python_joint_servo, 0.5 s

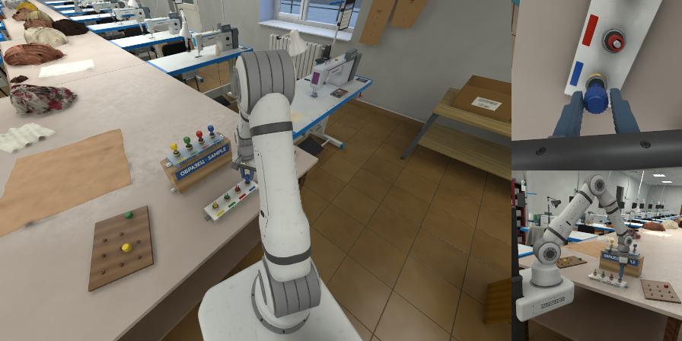R joints 14 31 115 0 34 -146, 522 -118 80, 0 0 -100, 74 67 0, 30. Torso joints 488. Base. Camera -5 113 730, 61 -32 -73, -46 -89 0
arm.servo_j([0.249, 0.547, 2.006, -0.005, 0.591, -2.549])
arm.gripper.move(0.030)
torso.move(0.488)
base.move(0.000, 0.000, 0.000)

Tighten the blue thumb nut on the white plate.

arm.servo_j([0.248, 0.547, 2.007, -0.006, 0.589, -2.913])
arm.gripper.move(0.018)
